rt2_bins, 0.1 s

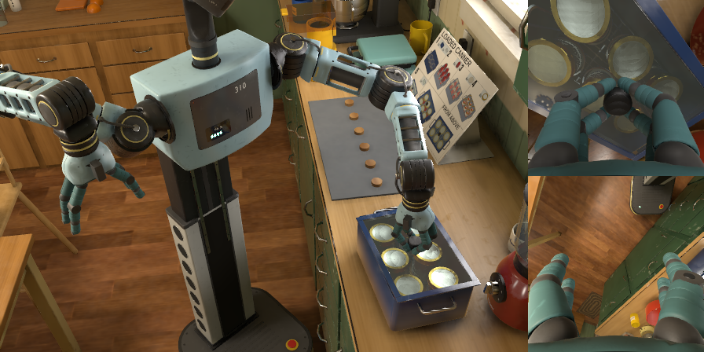R 264 -395 1410, 0 0 -100, 0 100 0, 112, tips 19 -66 131, 19 66 131, -19 66 131, -19 -66 131. L 537 208 1057, 6 4 -100, 97 21 7, 1, tips 19 9 129, 19 -8 128, -19 -7 129, -19 12 129. Base. Camera 1051 -602 2081, -61 45 -65, 64 76 -8

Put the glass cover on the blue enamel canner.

0 128 128 128 128 128 128 0 128 128 128 128 128 128 128 128 128 128 128 128 129 127 128 128 128 128 255 128 128 128 128 128 128 128 128 128 128 128 128 128 128 128
